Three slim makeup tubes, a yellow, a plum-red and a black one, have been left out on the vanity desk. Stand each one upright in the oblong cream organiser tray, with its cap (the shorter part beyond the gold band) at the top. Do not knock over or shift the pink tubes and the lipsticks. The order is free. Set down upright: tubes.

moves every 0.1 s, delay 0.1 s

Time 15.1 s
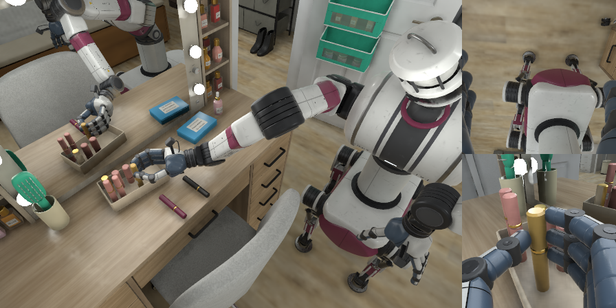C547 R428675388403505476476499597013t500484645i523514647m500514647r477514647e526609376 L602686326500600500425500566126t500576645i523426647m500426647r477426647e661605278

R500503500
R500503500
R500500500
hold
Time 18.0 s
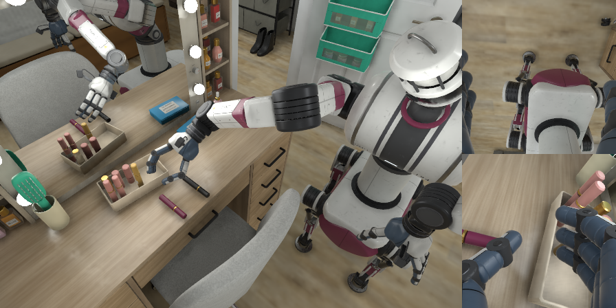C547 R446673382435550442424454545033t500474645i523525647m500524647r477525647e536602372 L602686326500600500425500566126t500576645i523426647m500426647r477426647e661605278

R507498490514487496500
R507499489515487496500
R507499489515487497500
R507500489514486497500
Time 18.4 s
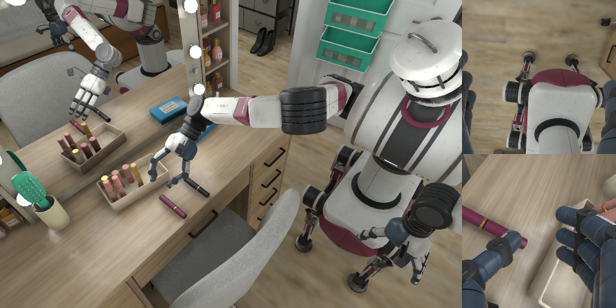C547 R449673378450565444415451519033t500474645i523525647m500524647r477525647e539602370 L602686326500600500425500566126t500576645i523426647m500426647r477426647e661605278

R506499490514487497500
R506500490515487497500
R507500489515487497500
R507502488515487496500
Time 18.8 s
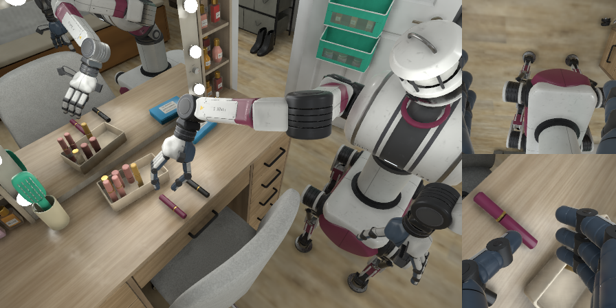C547 R452673374463579451412454491033t500474645i523525647m500524647r477525647e542604368 L602686326500600500425500566126t500576645i523426647m500426647r477426647e661605278

R507503489515487496500
R507505489514487497500e503503497
R507506489514487497500e503499499
R506507490514487497500e501497501
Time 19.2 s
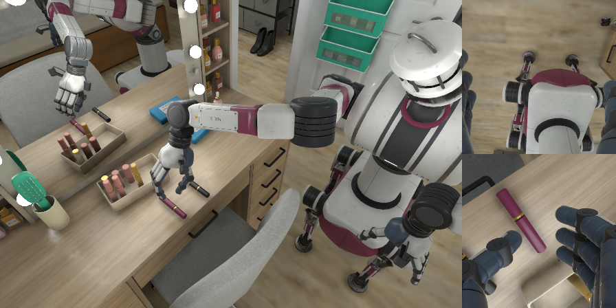C547 R456675369476590463414463465033t500474645i523525647m500524647r477525647e543606365 L602686326500600500425500566126t500576645i523426647m500426647r477426647e661605278

R505508490515487497500e501501499
R504509491515487497500e499507497
R504511493515487497500e498508497
R503511494514487497500e496506499
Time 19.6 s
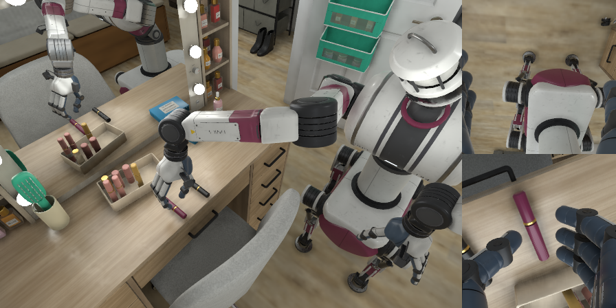C547 R458678366485596478420475445033t500474645i523525647m500524647r477525647e544607365 L602686326500600500425500566126t500576645i523426647m500426647r477426647e661605278

R502509495514487497500e495508499
R501507497511490497500e496510498
R501505498508493498500
hold
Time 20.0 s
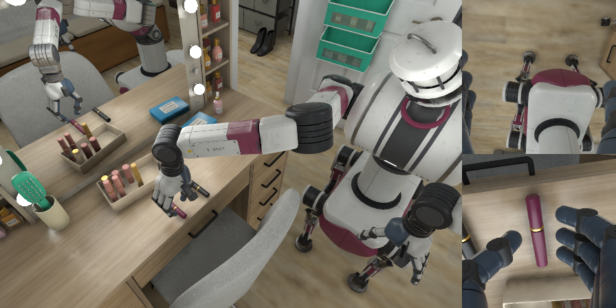C547 R459682364493600498432493427033t500474645i523525647m500524647r477525647e542610364 L602686326500600500425500566126t500576645i523426647m500426647r477426647e661605278

hold
R500500501500500500500
hold
hold
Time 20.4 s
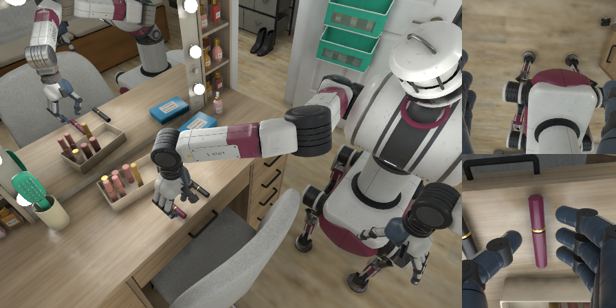C547 R460683364493600501435496424033t500474645i523525647m500524647r477525647e542611364 L602686326500600500425500566126t500576645i523426647m500426647r477426647e661605278

hold
R500508499t500505500i500495500m500495500r500495500
R500517499t500506500i500494500m500494500r500494500
R500521500i500494500m500494500r500494500
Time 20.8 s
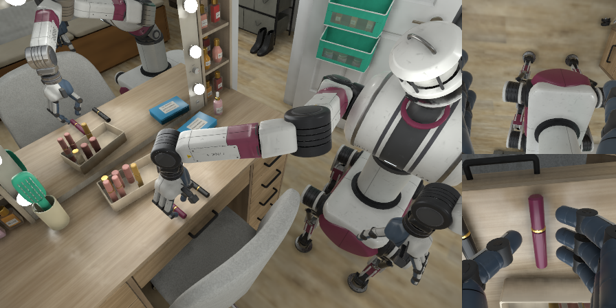C547 R459683364493600501435496424033t500474645i523525647m500524647r477525647e542612364 L602686326500600500425500566126t500576645i523426647m500426647r477426647e661605278

R500519500t500506500i500494500m500494500r500494500
R500514500t500506500i500494500m500494500r500494500
R500509500t500506500i500494500m500494500r500494500
Rt500506500i500494500m500494500r500494500
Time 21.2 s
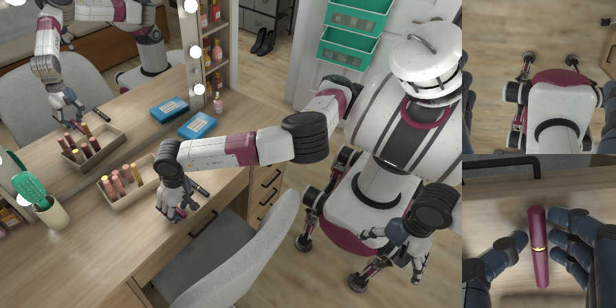C547 R459692363494600501435496424018t500481645i523517647m500516647r477517647e541616363 L602686326500600500425500566126t500576645i523426647m500426647r477426647e661605278

R500502500t500502499i500498499m500498499r500498499
Rt500506497i500497498m500497498r500497498
Rt500510496i500495498m500495498r500495498
Rt500512495i500494498m500494498r500494498
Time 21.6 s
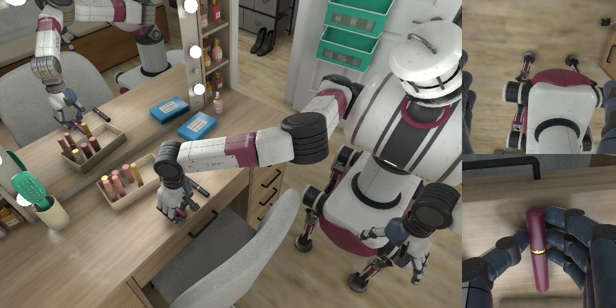C547 R459692363493600501435496424014t500482645i523514647m500514647r477514647e541616363 L602686326500600500425500566126t500576645i523426647m500426647r477426647e661605278

hold
hold
R500497500498502500500
R500492501495504501500
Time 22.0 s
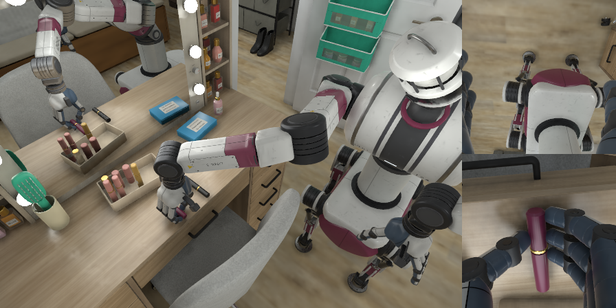C547 R459692363493600501435496424013t500483645i523514647m500514647r477514647e541616363 L602686326500600500425500566126t500576645i523426647m500426647r477426647e661605278

R499484503491508502500
R499479504488511503500
R497477507486513503500
R495478510486513503500
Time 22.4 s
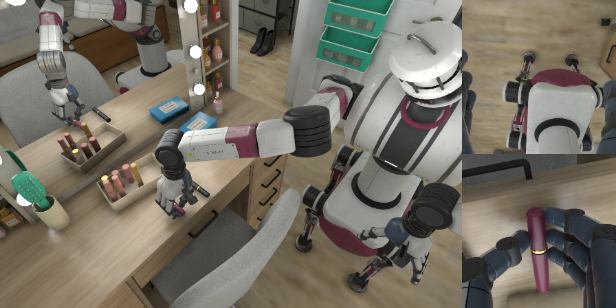C547 R459688364491599492429488431013t500483645i523514647m500514647r477514647e542610364 L602686326500600500425500566126t500576645i523426647m500426647r477426647e661605278

R493478513486513503500
R492479514485513503500
R491480516485513503500
R490482517486513503500
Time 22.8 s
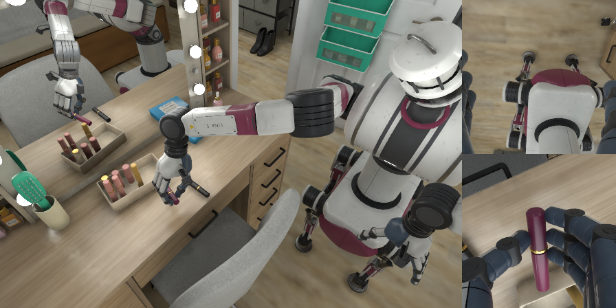C547 R457678368483595474418472450013t500483645i523514647m500514647r477514647e542601369 L602686326500600500425500566126t500576645i523426647m500426647r477426647e661605278

R489484517486513503500
R489485517486513503500
R489486518486513503500
R488488518486512503500e491491513
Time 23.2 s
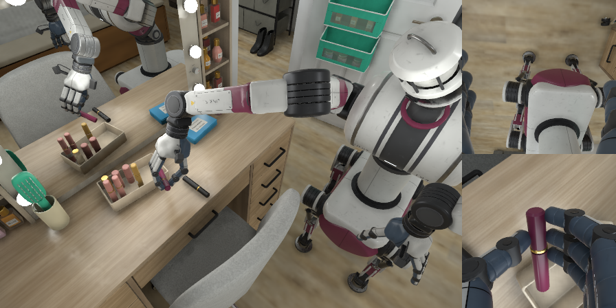C547 R452670376471585457412458477013t500483645i523514647m500514647r477514647e539594375 L602686326500600500425500566126t500576645i523426647m500426647r477426647e661605278

R488490518486513503500e491498508
R488491518486513503500e490504503
R487492517486513504500e491507502 Le500502499
R487494516485513504500e489510501
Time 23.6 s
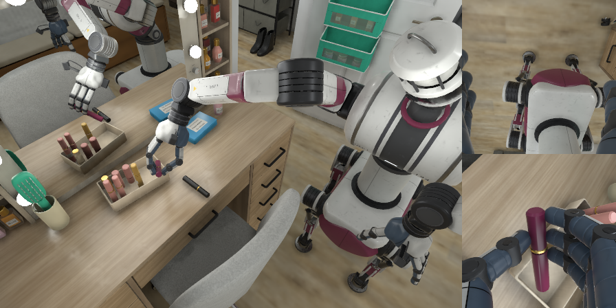C547 R446665383458574447412453503013t500483645i523514647m500514647r477514647e536592379 L602686326500600500425500566126t500576645i523426647m500426647r477426647e661605278

R488495517485513503500e489509502
R488497517486513503500e488507505
R487498515486513504500
R489499515485513503500
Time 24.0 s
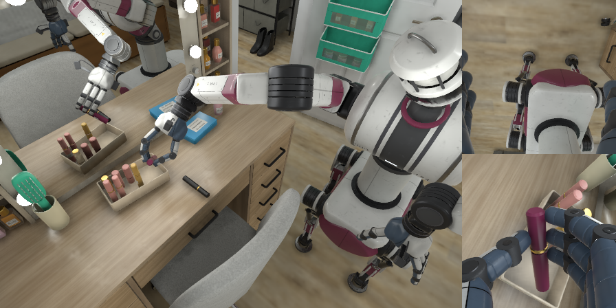C547 R441662390444560442418452530013t500483645i523514647m500514647r477514647e531595380 L602686326500600500425500566126t500576645i523426647m500426647r477426647e661605278

R489500514485513503500
R489501514486513503500
R489502513486513503500
R490501512486513503500
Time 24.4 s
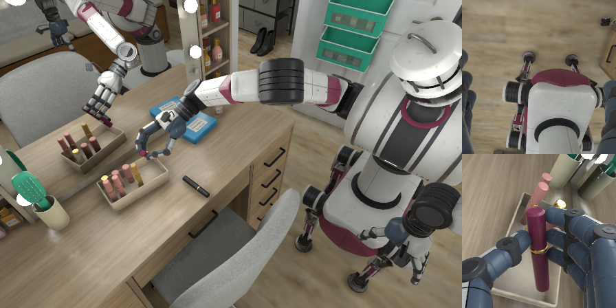C547 R436662396432546443426456552013t500483645i523514647m500514647r477514647e527595385 L602686326500600500425500566126t500576645i523426647m500426647r477426647e661605278

R491501511486513504500
R492501509486513504500
R493502508486513503500e496504501
R494501506485513503500
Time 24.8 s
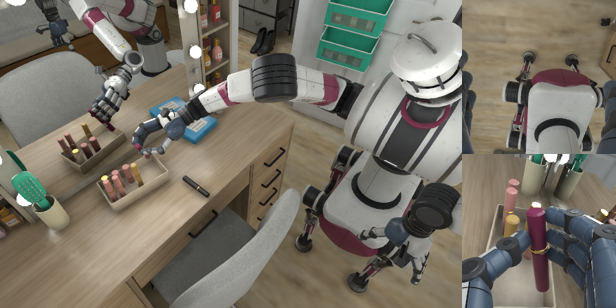C547 R431662401418529450442468575013t500483645i523514647m500514647r477514647e524595388 L602686326500600500425500566126t500576645i523426647m500426647r477426647e661605278

R496501504485513503500
R497503503486513503500
R497505502486513503500
R498509501486513503500
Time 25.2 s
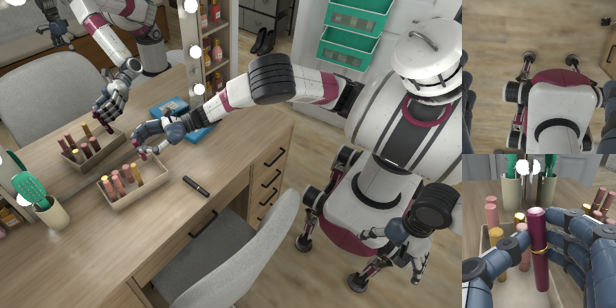C547 R429663404409515462459483590013t500483645i523514647m500514647r477514647e523596389 L602686326500600500425500566126t500576645i523426647m500426647r477426647e661605278

R499514500488511503500
R500519499492508502500
R500520499496504501500e493516495
R500518500e493516496
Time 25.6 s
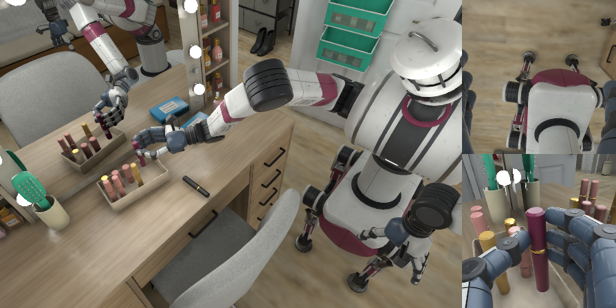C547 R428668404403506475474498597013t500483645i523514647m500514647r477514647e520600388 L602686326500600500425500566126t500576645i523426647m500426647r477426647e661605278

R500514500499500500500e494513498
R500508500
hold
hold
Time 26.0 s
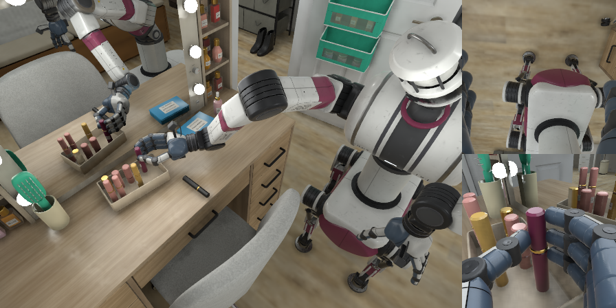C547 R428674404403505476476500597013t500483645i523514647m500514647r477514647e518606387 L602686326500600500425500566126t500576645i523426647m500426647r477426647e662605278

hold
hold
R500500500
R500502500
R500503500
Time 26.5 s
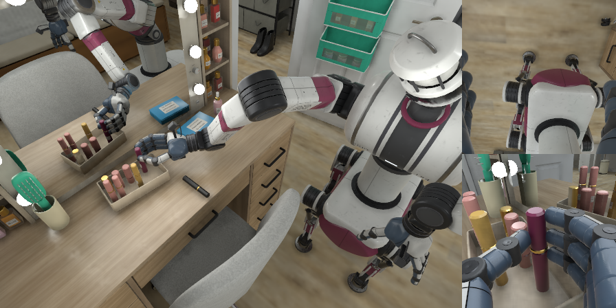C547 R428674404403506476476500597013t500483645i523514647m500514647r477514647e518606387 L602686326500600500425500566126t500576645i523426647m500426647r477426647e661605278

R500502500
R500502500
hold
R500502500
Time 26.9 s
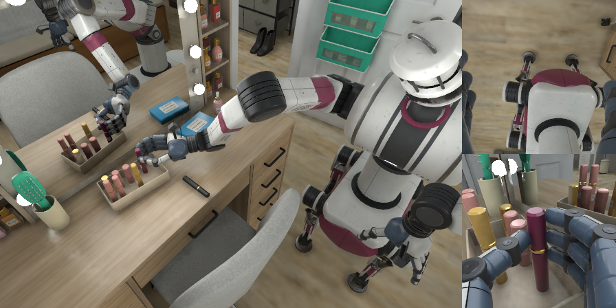C547 R428675404403506476475500597013t500483645i523514647m500514647r477514647e517607387 L602686326500600500425500566126t500576645i523426647m500426647r477426647e661605278

R500502500
hold
R500500500
hold
hold
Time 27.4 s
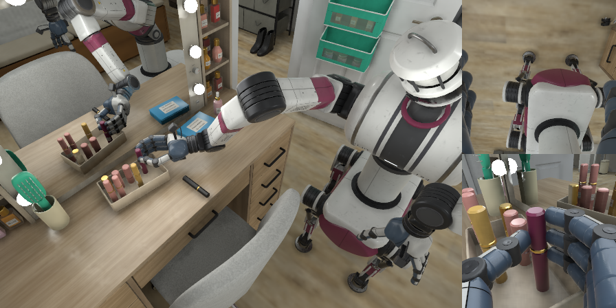C547 R428675404403505476476500597013t500483645i523514647m500514647r477514647e517607387 L602686326500600500425500566126t500576645i523426647m500426647r477426647e661605278

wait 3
Rt500509497
R501501501t500504499i500498499m500497499r500497499
Rt500499500i500501500m500501500r500501500
R502500501t500498500i500502500m500502500r500502500
R504500501t500497500i500503500m500503500r500503500
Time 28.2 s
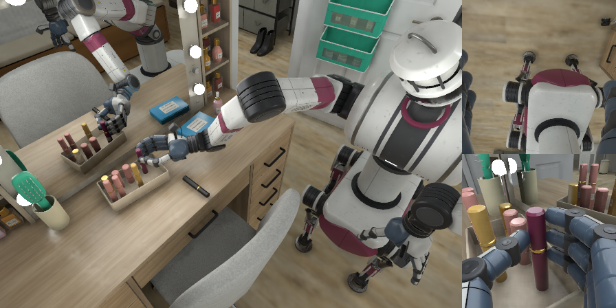C547 R429676404403505476475500597015t500482645i523515647m500515647r477515647e517607387 L602686326500600500425500566126t500576645i523426647m500426647r477426647e661605278

R507499501t500496500i500504500m500504500r500504500
R513497502t500492500i500509500m500509500r500509500
R519493504t500494500
R523485503
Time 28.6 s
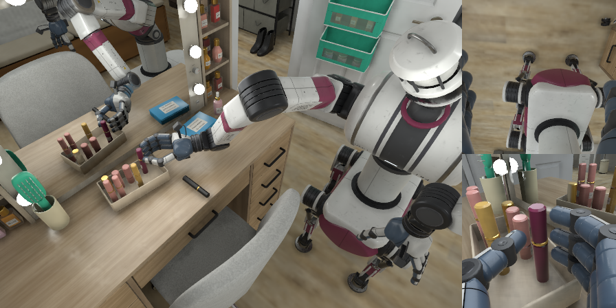C547 R433675405403506476476500597026t500477645i523521647m500520647r477521647e518606387 L602686326500600500425500566126t500576645i523426647m500426647r477426647e661605278

R523478502
R522471500e523475494
R522469500e529479487
R521469499e534486479
